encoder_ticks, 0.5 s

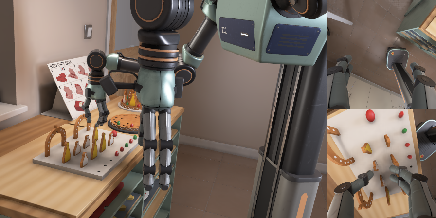R joints 11 24 86 24 -97 -136, 473 -389 140, 0 0 -100, -70 71 0, 36, tips 0 -27 145, 12 26 147, -12 26 147. L joints -33 137 127 -74 37 -47, 387 344 343, 0 0 -100, 0 -100 0, 126, tips 0 75 145, 12 -74 147, -12 -74 147. Torso joints 896. Base. Camera 478 825 573, -21 -93 -29, -98 19 10
2172,2322,3026,2321,943,496,36,0,-27,145,12,26,147,-12,26,147,1677,3606,3490,1211,2467,1512,126,0,75,145,12,-74,147,-12,-74,147,896,0,0,2048

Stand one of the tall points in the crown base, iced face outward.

2322,2128,2874,2121,948,332,35,0,-27,146,12,26,147,-12,26,147,1678,3604,3491,1210,2468,1513,126,0,75,145,12,-74,147,-12,-74,147,896,0,0,2048
